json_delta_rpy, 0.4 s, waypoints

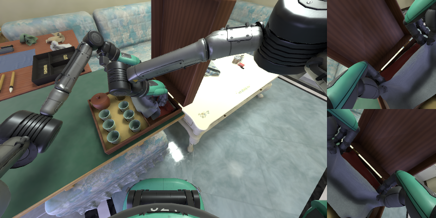R 474 34 855, 4 -5 -100, 72 -70 6, 0, tips 14 39 125, 22 52 126, 4 53 126, -12 47 122, -28 49 110. L 621 130 856, 4 -7 -100, -35 93 -8, 0, tips 15 -38 126, 22 -51 126, 4 -53 127, -13 -47 122, -28 -49 109. Base. Head 0 42. Camera 171 0 1213, 59 0 -81, 0 -100 0

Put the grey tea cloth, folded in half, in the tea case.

{"right": {"position": {"x": 13.5, "y": -21.0, "z": -22.1}, "rotation": {"roll": -2.3, "pitch": -1.2, "yaw": 0.1}, "grip": 0.01, "thumb": {"thumb_x": 2.9, "thumb_y": 21.2, "thumb_z": -7.7}, "index": {"index_x": -2.1, "index_y": -13.0, "index_z": -5.1}, "middle": {"middle_x": 0.3, "middle_y": -7.0, "middle_z": -3.6}, "ring": {"ring_x": 0.1, "ring_y": -0.4, "ring_z": -0.2}, "little": {"little_x": 0.1, "little_y": 0.0, "little_z": 0.0}}, "left": {"position": {"x": 13.5, "y": -20.5, "z": -22.4}, "rotation": {"roll": -2.7, "pitch": -2.1, "yaw": 0.1}, "grip": 0.01, "thumb": {"thumb_x": 2.5, "thumb_y": -22.1, "thumb_z": -9.0}, "index": {"index_x": -1.8, "index_y": 12.5, "index_z": -4.9}, "middle": {"middle_x": 0.6, "middle_y": 8.1, "middle_z": -3.8}, "ring": {"ring_x": 0.0, "ring_y": -0.8, "ring_z": 0.0}, "little": {"little_x": -0.4, "little_y": -0.5, "little_z": 0.0}}, "base": {"forward": 0.1, "left": -0.2, "turn_left": 0.0}, "head": {"pan": 0.1, "tilt": 0.0}}
